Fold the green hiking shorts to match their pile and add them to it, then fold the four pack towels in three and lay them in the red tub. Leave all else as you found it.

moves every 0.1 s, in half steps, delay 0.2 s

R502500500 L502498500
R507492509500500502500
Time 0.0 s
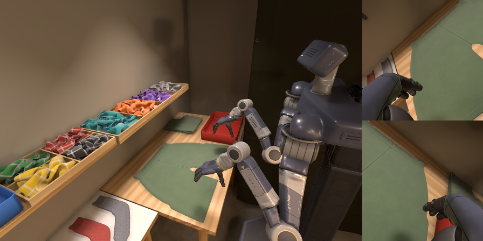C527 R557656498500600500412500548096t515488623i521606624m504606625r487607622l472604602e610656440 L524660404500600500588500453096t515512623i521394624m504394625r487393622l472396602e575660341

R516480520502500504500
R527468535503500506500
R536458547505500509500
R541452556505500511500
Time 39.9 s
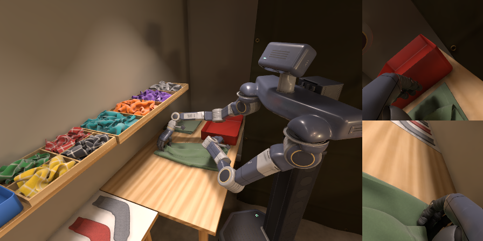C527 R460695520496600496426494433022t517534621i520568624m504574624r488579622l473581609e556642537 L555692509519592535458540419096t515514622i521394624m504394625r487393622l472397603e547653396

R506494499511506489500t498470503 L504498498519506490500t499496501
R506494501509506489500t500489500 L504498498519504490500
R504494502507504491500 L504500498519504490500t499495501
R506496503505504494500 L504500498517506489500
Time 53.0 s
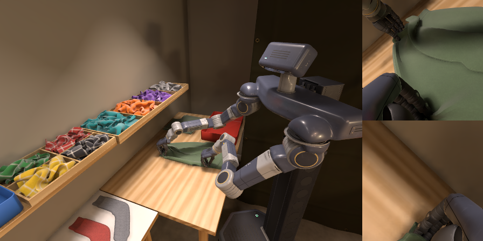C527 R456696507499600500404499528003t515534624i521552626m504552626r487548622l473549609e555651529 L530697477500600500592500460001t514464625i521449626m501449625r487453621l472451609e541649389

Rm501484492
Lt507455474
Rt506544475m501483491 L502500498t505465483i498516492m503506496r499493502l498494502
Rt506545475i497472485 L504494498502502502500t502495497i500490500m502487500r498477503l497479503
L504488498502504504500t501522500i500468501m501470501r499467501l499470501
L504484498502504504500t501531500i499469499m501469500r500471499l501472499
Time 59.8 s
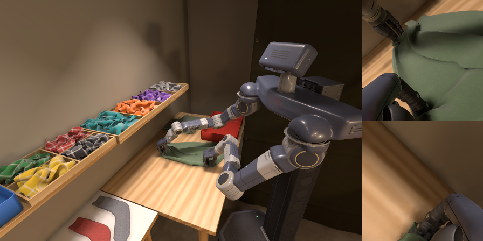C527 R456696507499600500404499528003t515534624i521552626m505552627r487548622l473549609e555651529 L532696477496600502590504457005t516469625i522448626m507448626r487453622l473451609e541650387

R503464494505496514500e517500510 L501452492502504502500
R503456492504496518500e517500510 L503444490502504504500t506452474m502515492e482478496
R503454492504494520500 L501440488502504504500
R503454492504494518500 L501438488502506504500
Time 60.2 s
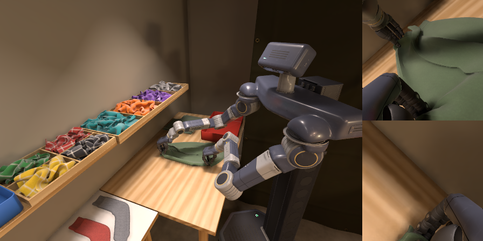C527 R455690506490599503404490525002t516535624i521552626m505552627r487548622l473549609e559651530 L532689476494600503589506455005t516469625i522448626m502449626r487453622l473451609e539647386

R501454492504494518500 L501440488502506504500
R501454492504494520500 L501442486504508504500
R501454490502492520500 L501440486504508504500e483478484
R503454490502492518500 L501440484503508506500e481476484
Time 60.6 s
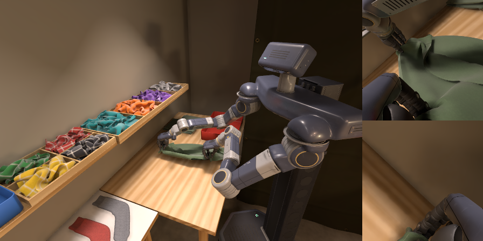C527 R455680505475597505405475520002t516535624i521553626m505552627r487548622l473549609e563653531 L532675474491599505587510451005t516468625i522447626m504448626r487453622l473451609e536644384

R503454488502492518500 L501442484505508507500e484478482
R501454486502492520500 L502442482506508505500
R501454486502492520500e512500505 L500440482504510504500
R501454484502492520500 L500442480503510506500
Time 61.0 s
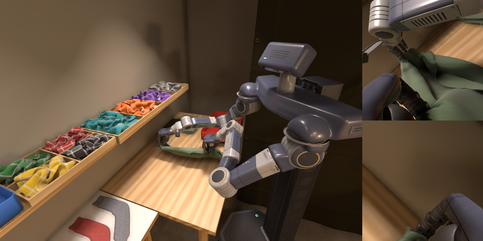C527 R455670502461592504409461514002t516535624i521553626m505552627r487548622l473549609e567654531 L531662471487599510583516446005t517467625i522447626m504448626r487453622l473451609e533639380

R501454484502492518500 L500444480503508506500
R501454484502492518500 L502442480506508505500
R502452482502492520500 L502442478506508505500e490476481
R502452480502492520500 L500442476503508506500
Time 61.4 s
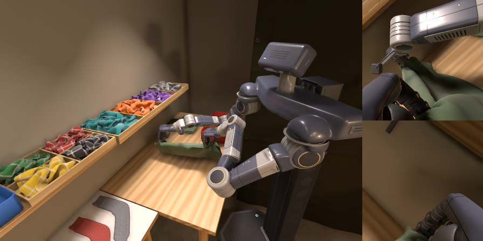C527 R454660499448586503415448508002t516536624i521553626m505553628r487547622l473549609e569655531 L530650467483598513578522441005t517467625i522447627m504448626r487453622l473451609e530635377

R502454480502492520500m501482490 L500444476503510506500
R502458480502492518500 L500446478506510505500
R502460482503492516500 L500450478504506504500
R501466484501494514500i496469484 L502460482504506504500
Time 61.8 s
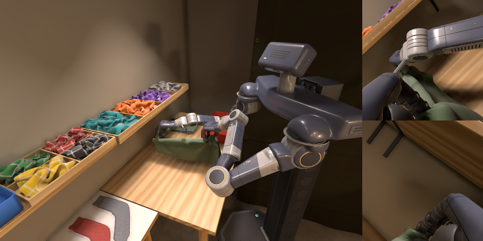C527 R454650494436577500423436502001t517537624i521554627m503552628r487547622l473549609e571656530 L529637462480596518573527437004t517467625i522446627m504448626r487453622l473451609e528630372

R501476488501496512500 L501470486m502516491
R501488492 L503484490e497490490
R500496496t504543475
R500498498 L504498498500502500500
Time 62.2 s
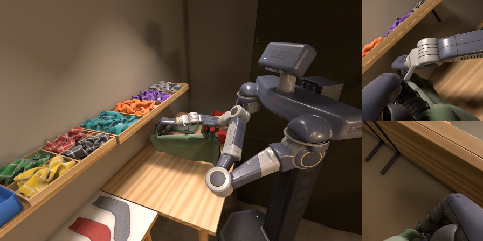C527 R454643491429571498429429498000t518537624i522554627m503551627r487547622l473549609e571657530 L529629459478595521570530435004t518466625i522446627m503448626r488453622l473451609e527627370

hold
hold
hold
hold
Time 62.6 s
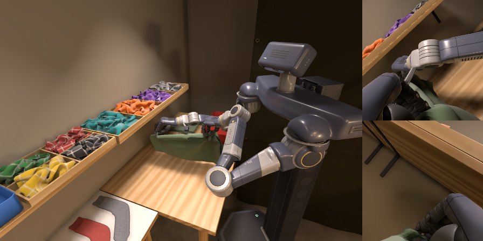C527 R454643491429571498429429498000t518537624i522554627m503550627r487547622l473549609e571657529 L529629459478595521569530434004t518466625i522446627m502448626r488453622l473451609e527627370

hold
hold
hold
hold
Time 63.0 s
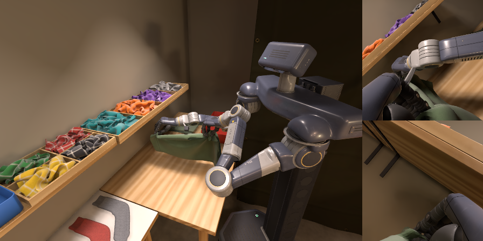C527 R454643491429571498429429498000t518537624i522554627m503550627r487547622l473549609e571657529 L529629459478595521569530434004t518466625i522446627m502448626r488453622l473451609e527627370

Li496531484
hold
hold
hold
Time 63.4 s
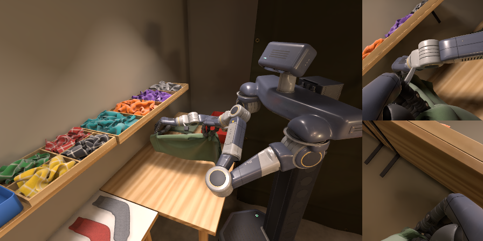C527 R454643491429571498429429498000t518537624i522554627m503550627r487547622l473549609e571657529 L529629459478595521569530434004t518466625i522446627m502448626r488453622l473451609e527627370

hold
hold
hold
hold
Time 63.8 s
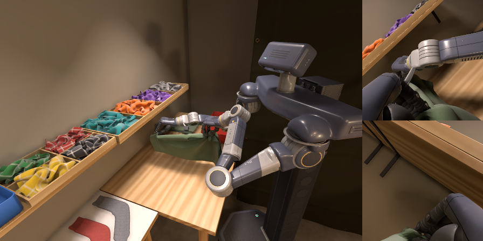C527 R454643491429571498429429498000t518538624i522554627m503550627r487547622l473549609e571657529 L529629459478595521569530434004t518466625i521446627m502448626r488453622l473451609e527627370

hold
hold
hold
hold
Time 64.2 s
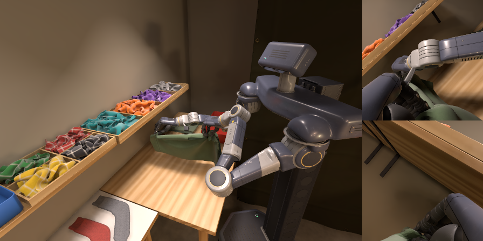C527 R454643491429571498429429498000t518538624i522554627m503550627r487547622l473549609e571657529 L529629459478595521569530434004t518466625i521446627m502448626r488453622l473451609e527627370

hold
hold
hold
hold
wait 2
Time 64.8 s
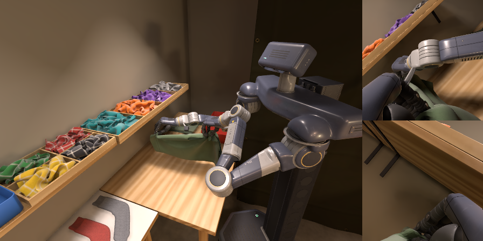C527 R454643491429571498429429498000t518538624i522554627m503550627r487547622l473549609e571657529 L529629459478595521569530434004t518466625i521446627m502448626r488453622l473451609e527627370

hold
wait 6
R497502492500500498500e488496503 L499504492500498500500
R493508483501502494500e478496500 L495514484
R488514475501504492500e469498491 L492522477498496498500
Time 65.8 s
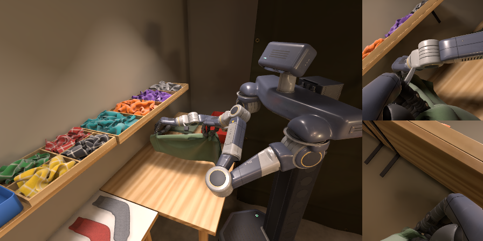C527 R454643491430571498429430498000t518538624i522554627m503550627r487547622l473549609e570656530 L529629459478595521569530435004t518466625i521446627m502448626r488453622l473451609e528627369

R485516467501504490500 L491528471496494496500
R485518463499504488500 L489532467496494496500
R485522463499504486500 L487534465496494496500
R483522462501504486500 L485534465496496496500
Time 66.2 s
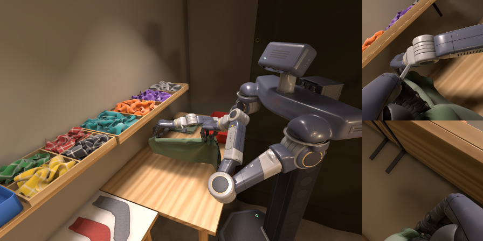C527 R451647485435576499424435500000t518538624i522554627m503550627r487547622l473549609e562656527 L526635454479596518572527436004t517467625i521446627m502448626r488453622l473451609e531632363

R483524464501504486500 L485534463496496496500
R483524464499502488500 L485534463496494496500e526522456
R483524462499502488500 L485534463498494496500e530520457
R485524463499504486500 L485534463498494496500e532520457
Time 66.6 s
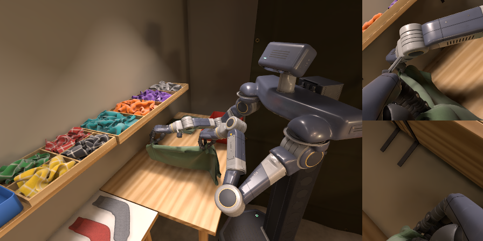C527 R447653477444583501417444502000t518538624i522554627m503550627r487547622l473549609e553654523 L523644446482597515575523438004t517467625i521446627m502448626r488453622l473451609e536638354

R485524463499504486500 L485534463496494496500
R483524464501502486500 L485534463496494496500
R483524464501502488500 L485532463496494496500
R485526465499504488500 L485532465496494496500
